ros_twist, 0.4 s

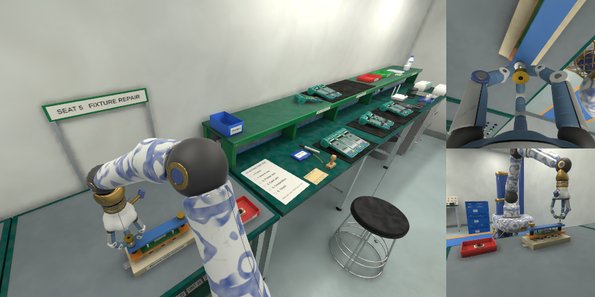R 506 115 130, 1 0 -100, -100 1 -1, 23, tips 0 -19 146, 17 10 146, -17 9 146. Base. Camera 12 99 724, 68 -49 -54, -58 -81 0

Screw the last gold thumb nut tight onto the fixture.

twist: {linear: {x: 0.002, y: 0.000, z: -0.016}, angular: {x: 0.00, y: 0.00, z: 0.00}}
gripper: {position: 0.008}
thumb: {thumb_x: 0.000, thumb_y: 0.000, thumb_z: 0.000}
index: {index_x: 0.000, index_y: 0.000, index_z: 0.000}
middle: {middle_x: 0.000, middle_y: 0.000, middle_z: 0.000}
cmd_vel: {linear: {x: 0.000, y: 0.000}, angular: {z: 0.000}}
